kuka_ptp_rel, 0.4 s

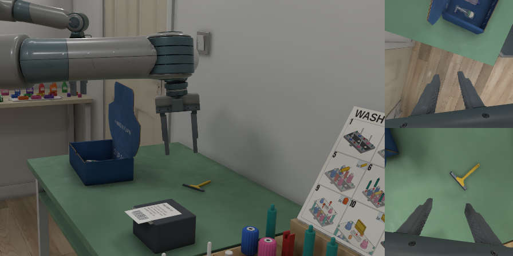R joints 99 54 -105 102 87 -85 5, 610 -380 900, 3 -12 -99, 67 -73 11, 73. L joints 110 32 -110 91 107 -81 -29, 656 192 993, 0 0 -100, -99 -13 0, 40. Torso joints 658. Base. Camera -405 -1275 1298, 74 63 -24, 65 -76 4

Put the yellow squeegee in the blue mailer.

R: PTP_REL {A1 -4.02, A2 -4.39, A3 1.69, A4 -12.87, A5 2.73, A6 2.26, A7 8.22}
